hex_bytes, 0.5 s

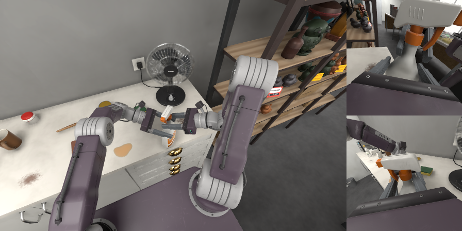R -32 567 408, -91 35 23, 24 -1 97, 47. L -10 628 413, 93 34 -15, -16 0 -99, 87. Camera 757, 0 79 61, 100 0 0

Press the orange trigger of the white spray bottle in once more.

80180A80080E7FF80BADD7FF7F780A800800800409
